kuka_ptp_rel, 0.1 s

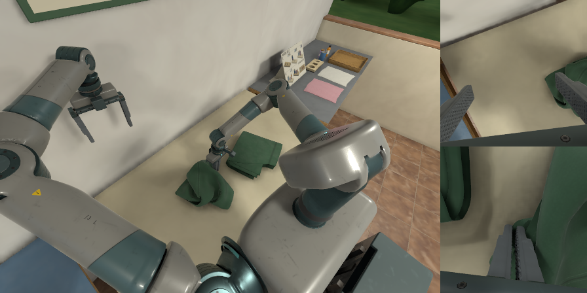R joints 91 31 -125 108 -101 57 -113, 537 -170 21, 0 0 -100, -21 98 0, 6. L joints 115 29 -102 72 110 -97 42, 700 217 427, 0 0 -100, 0 -100 0, 128. Torso joints 765. Base. Camera 58 263 955, 48 -45 -75, -64 -77 5

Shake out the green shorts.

R: PTP_REL {A1 1.41, A2 0.26, A3 0.66, A4 0.83, A5 1.63, A6 1.24, A7 0.08}
R: GRIP(1.4)
L: PTP_REL {A1 0.03, A2 0.06, A3 0.01, A4 0.11, A5 0.00, A6 0.01, A7 0.05}
